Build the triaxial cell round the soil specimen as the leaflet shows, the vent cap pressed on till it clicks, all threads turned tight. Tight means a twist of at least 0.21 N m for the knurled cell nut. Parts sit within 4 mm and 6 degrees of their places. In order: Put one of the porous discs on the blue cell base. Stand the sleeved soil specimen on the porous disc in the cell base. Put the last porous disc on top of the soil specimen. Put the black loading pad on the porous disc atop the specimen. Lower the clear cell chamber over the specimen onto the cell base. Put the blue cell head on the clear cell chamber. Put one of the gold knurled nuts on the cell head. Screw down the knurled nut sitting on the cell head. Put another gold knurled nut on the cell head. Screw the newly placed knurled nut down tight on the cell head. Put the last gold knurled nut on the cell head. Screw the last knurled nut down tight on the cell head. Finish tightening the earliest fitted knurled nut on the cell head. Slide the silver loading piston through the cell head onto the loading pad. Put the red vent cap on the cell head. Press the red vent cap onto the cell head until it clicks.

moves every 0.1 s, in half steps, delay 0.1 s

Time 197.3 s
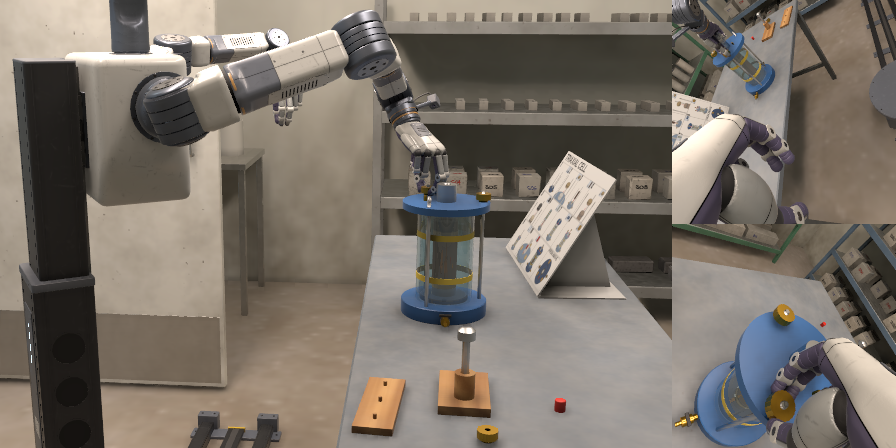C514 R548588683500600500558500419021t512529624i524565625m506566625r490543556l478542551e512514628 L461568817500600500462500592039t515480625i523427625m507426625r490460566l479461559e395524789

hold
Rt510521493
R498500499500508500500
R498500499500520500500
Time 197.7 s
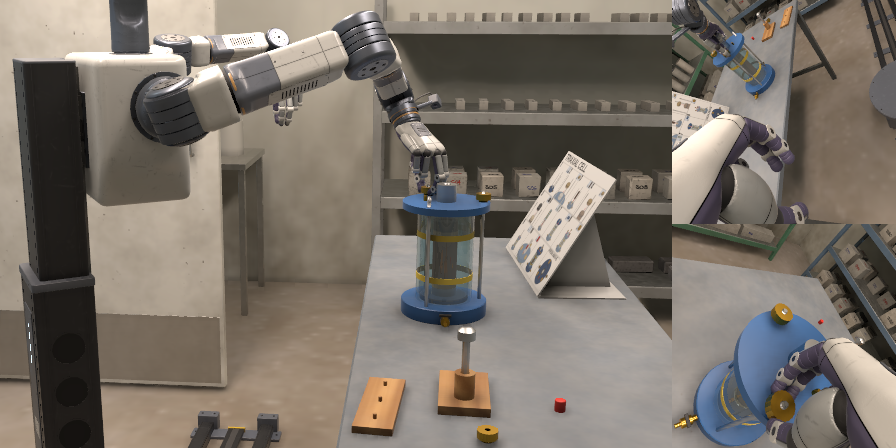C514 R548588683500600500557500418021t513529624i524565625m506566625r490543556l478542551e512515628 L461568817500600500462500592039t515480625i523427625m507426625r490460566l479461559e395524789

R498500499500522500500
R498500499500516500500
hold
hold
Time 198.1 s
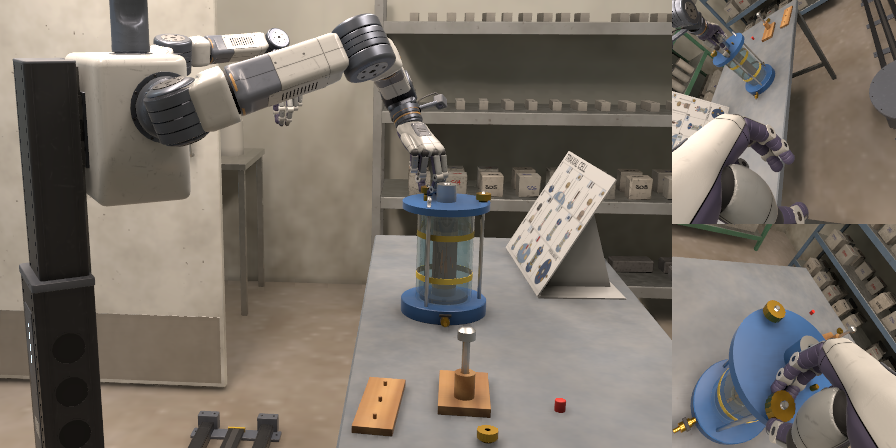C514 R548588683500600500548500412021t513529624i524565625m506566625r490543556l478542551e512516630 L461568817500600500462500592039t515480625i523427625m507426625r490460566l479461559e395524789

R498500499500516500500t511522493
R498500499500526500500
R498500499500526500500
hold
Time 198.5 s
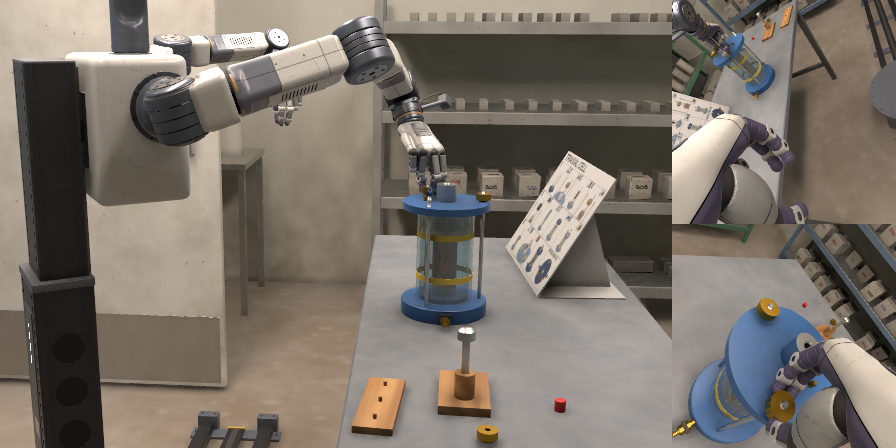C514 R548588683500600500540500408021t513529624i524565625m506566625r490543556l478542551e512517632 L461568817500600500462500592039t515480625i523427625m507426625r490460566l479461559e395524789

hold
hold
R498500499500512500500t512522492
R498500499500522500500
R498500499500520500500
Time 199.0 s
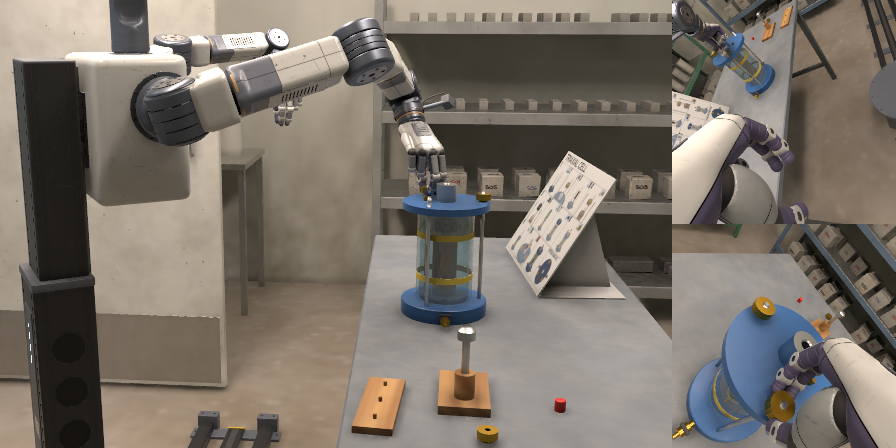C514 R548588683500600500536500407021t513529624i524565625m506566625r490543556l478542551e512518633 L461568817500600500462500592039t515480625i523427625m507426625r490460566l479461559e395524789

hold
R504500501500504500500i497488497
hold
hold
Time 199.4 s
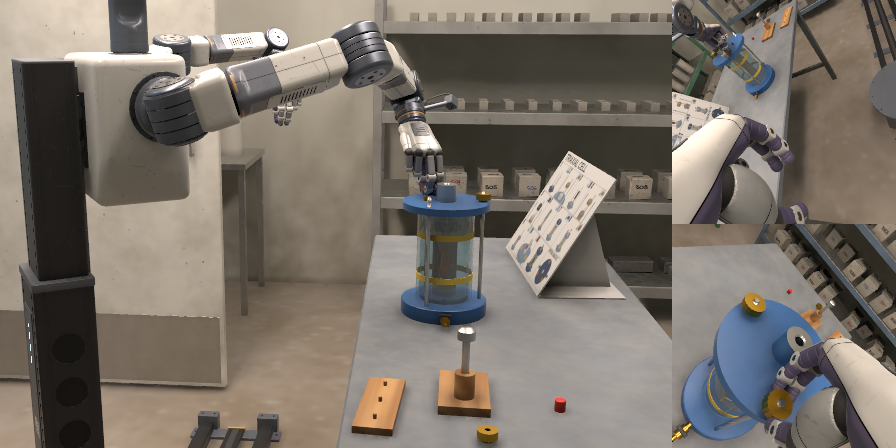C514 R547588683500600500528500404021t515529624i524567625m506564625r490543556l478542551e511519634 L461567817500600500462500592039t515480625i523427625m507426625r490460566l479461559e395524789

Rt506511497i499494498m500495498
Rt500501500i501500500m500499500
Rt500498500i501502500m500502500
Rt501496500i500504500m500504500
Rt502492500i500508500m500509500r500499502l500499501
Rt502492500i500506500m500509500r500496503l500499503
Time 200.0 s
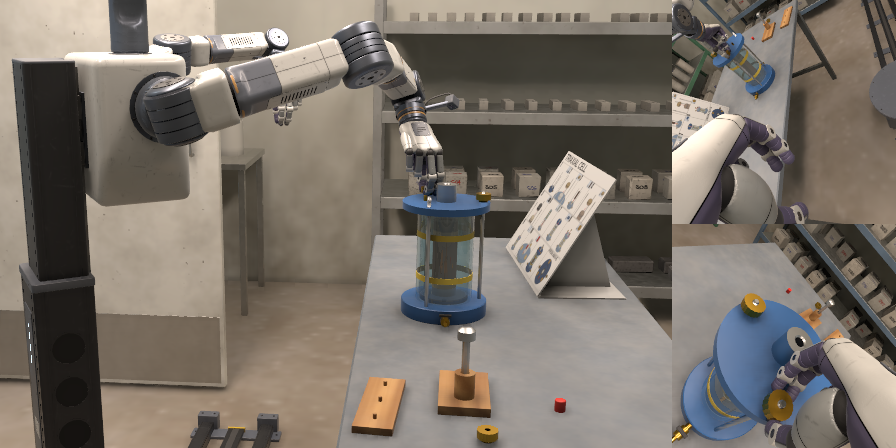C514 R548588683500600500527500404026t514526624i524569625m506566625r490543556l478542551e511519634 L461567817500600500462500592039t515480625i523427625m507426625r490460566l479461559e395524789

Rt501495500i500503500r500499505l500499503
Rm501501500r500499504l501498506
Rr500500507l500500503
Rr500499505l500501503
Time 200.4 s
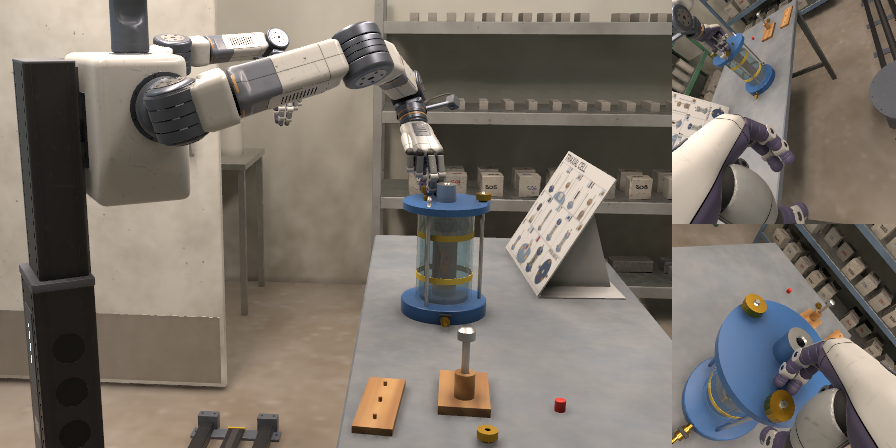C514 R548588683500600500527500404040t515519624i524574625m506575625r490541560l478540555e511519634 L461568817500600500462500592039t515480625i523427625m507426625r490460566l479461559e395524789

Rr500499503l500500502
Rt500501500r500500502l501500501
Rr500500501l501500501
R498494499t500499500i500501500m500502500l501500501
R500468500e493478499
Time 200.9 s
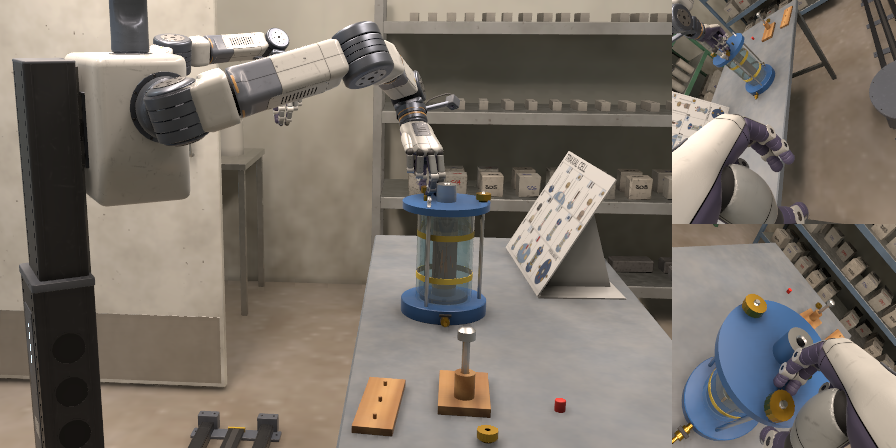C514 R548588683500600500527500404039t515519624i524574625m507574625r490540566l478540558e511519634 L461568817500600500462500592039t515480625i523427625m507426625r490460566l479461559e395524789

R501436496l500499501e489462494
R500414477500506500500t500499500e490452477
R500410452500514500500e495452455
R504438418500520500500e504462428
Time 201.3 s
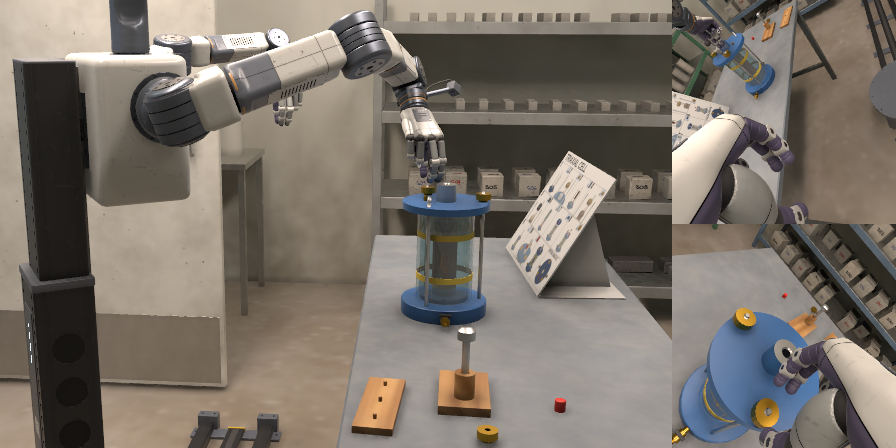C514 R548579682500600500526500404042t515518624i524575625m507576625r490540566l479539559e510513633 L461568817500600500462500592039t515480625i523427625m507426625r490460566l479461559e395525789

R508470394500524500500e510476408
R508504378499524502500e513490398
R508518378499522502500
R506530381499520502500
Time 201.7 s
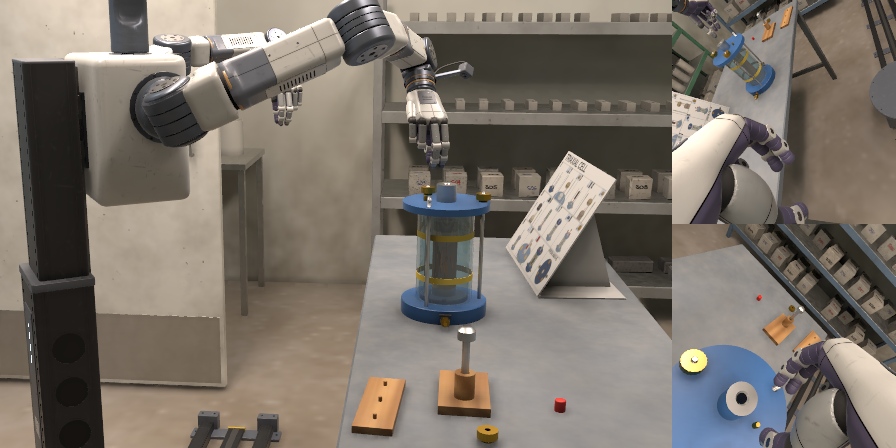C514 R549571664500600500512500401042t515518624i524575625m507576625r490540566l479539560e511508617 L461567817500600500462500592039t515480625i523427625m507426625r490460566l479461559e395524789

R504536383500518500500
R504538383500518500500
R507540383500516500500e493516407
R507540383500516500500e489518412
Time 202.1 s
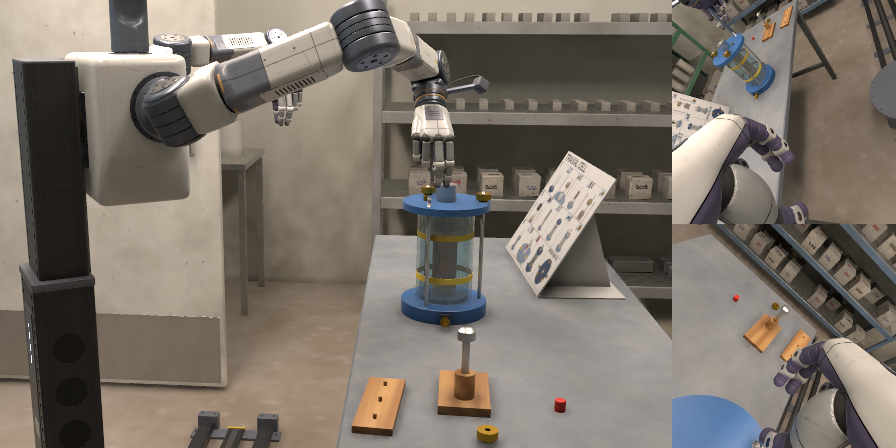C514 R550577642500600500500500400042t515518624i524575625m507576625r490540566l479539560e512510597 L461568817500600500462500592039t515480625i523427625m507426625r490460566l479461559e395524789

R506542384500516500500e485520413
R506540384500516500500
R506540384499516502500
R506540384499516502500
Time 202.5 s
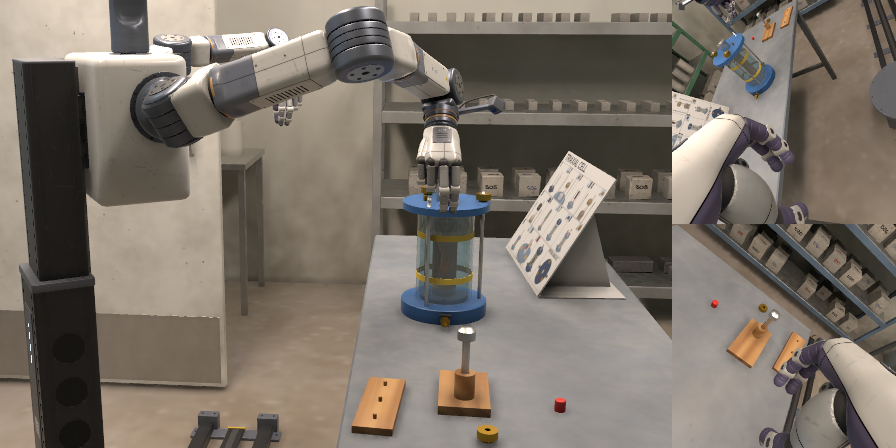C514 R551585620500600501490501401042t515518624i524575625m507576625r490540566l479539560e509514580 L461568817500600500462500592039t515480625i523427625m507426625r490460566l479461559e395525789

R506542384498516499500
R506542384498516499500
R506540384498516499500
R506540384500516500500e465554428
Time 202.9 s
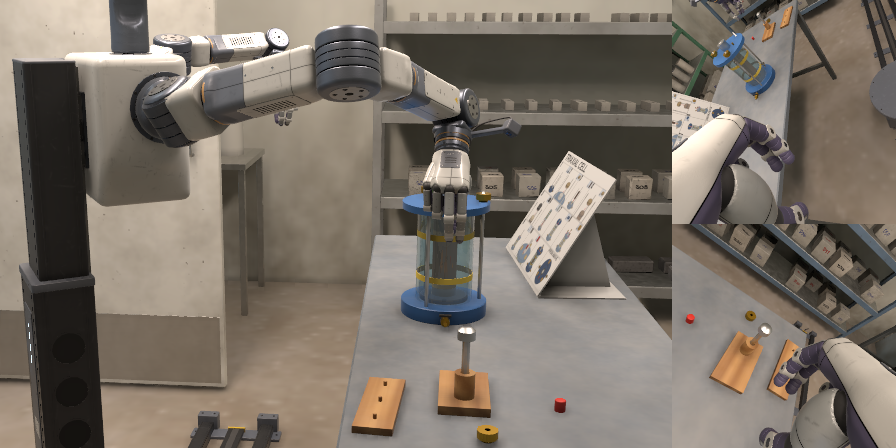C514 R552593598500600500479500402042t515518624i524575625m507576625r490540566l479539560e504521565 L461568817500600500462500592039t515480625i523427625m507426625r490460566l479461559e395525789

R507540383500516500500e464558433
R507540383500516500500e462558439
R507540383498516499500
R506540384498516499500
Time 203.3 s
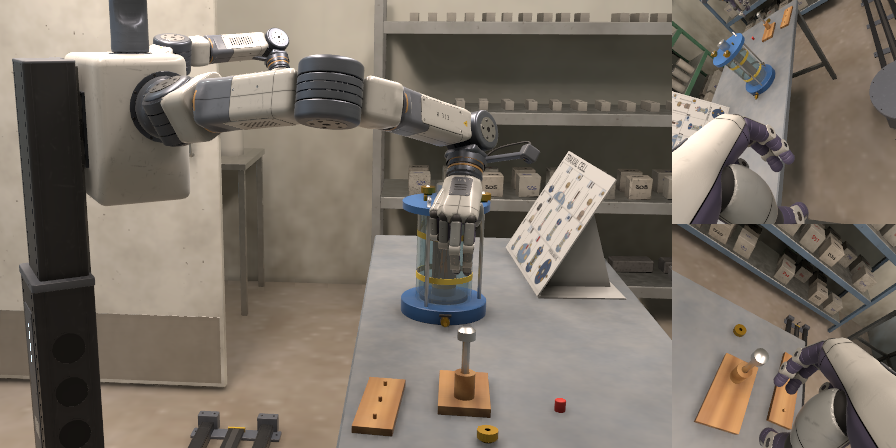C514 R553600576500600501469501405042t515518624i524575625m507576625r490540566l479539560e498531553 L461567817500600500462500592039t515480625i523427625m507426625r490460566l479461559e395524789

R506540387498516499500
R506542384500518500500
R506546384500520500500
R506548387500522500500e492526488
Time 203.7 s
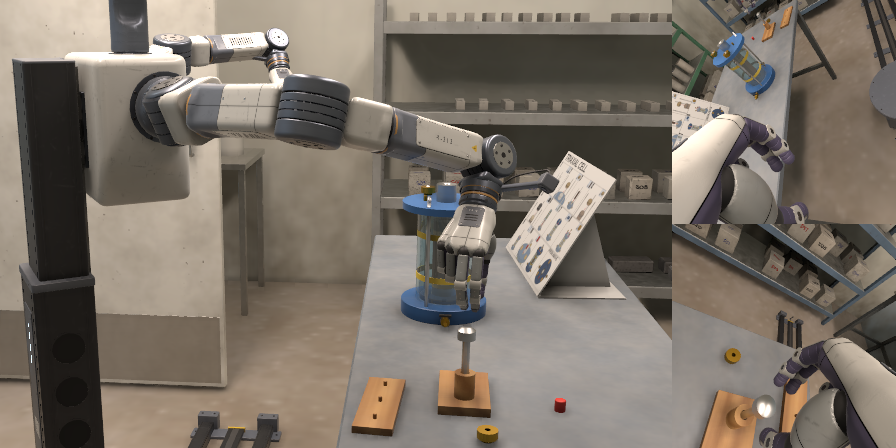C514 R554607557500600500461500408042t515518624i524575625m507576625r490540566l479539560e492537546 L461568817500600500462500592039t515480625i523427625m507426625r490460566l479461559e395524789

R507554390498522499500e500526497
R504562396498518499500
R504570408498512499500
R503570438
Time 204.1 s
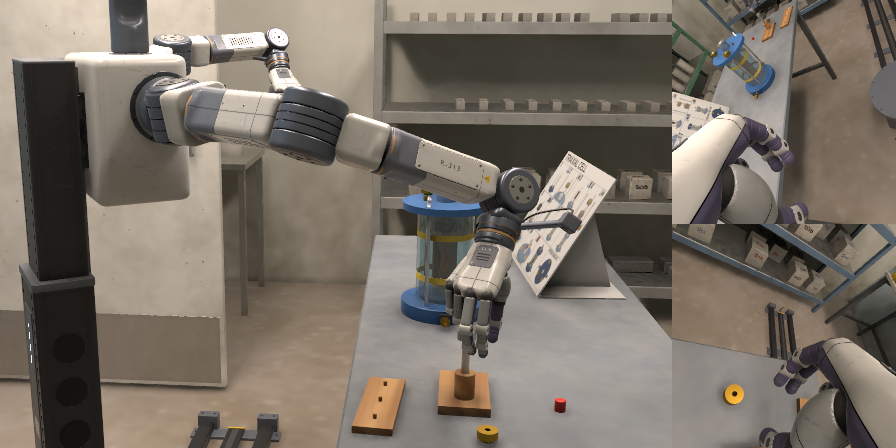C514 R555618533500600500447500415042t515518624i524575625m507576625r490540566l479539560e492541546 L461567817500600500462500592039t515480625i523427625m507426625r490460566l479461559e395525789

R504566470498504499500
R501542493
R500520500
R499502502500500500500
